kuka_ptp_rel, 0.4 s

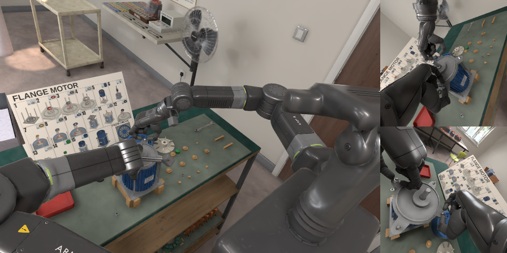R joints 95 33 -95 91 87 -50 12, 535 -50 1042, 0 0 -100, 66 75 0, 6, tips 17 32 106, 19 62 108, 7 45 69, -10 41 61, -22 40 56. L joints 117 36 -122 121 61 -41 66, 434 51 1042, 6 -4 -100, -80 59 -7, 6, tips 18 -32 106, 20 -62 108, 6 -44 68, -10 -41 60, -23 -42 53. Torso joints 351. Base. Camera -4 337 1664, 52 -59 -62, -64 -75 17

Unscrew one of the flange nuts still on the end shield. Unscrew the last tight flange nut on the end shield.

R: PTP_REL {A1 5.14, A2 -2.48, A3 -5.63, A4 4.03, A5 -11.89, A6 -5.23, A7 30.67}
R: GRIP(5.5)
R: SET_index({index_x -1.5, index_y -0.4, index_z 0.0})
R: SET_middle({middle_x 0.0, middle_y -0.8, middle_z 1.9})
R: SET_ring({ring_x 0.1, ring_y -2.1, ring_z 3.1})
R: SET_little({little_x -0.4, little_y 0.2, little_z 2.2})
L: PTP_REL {A1 2.42, A2 0.48, A3 -4.36, A4 -6.40, A5 30.03, A6 13.91, A7 -44.38}
L: GRIP(6.2)
L: SET_little({little_x -0.3, little_y 0.0, little_z 1.1})
SET_torso({t1 -3.0})
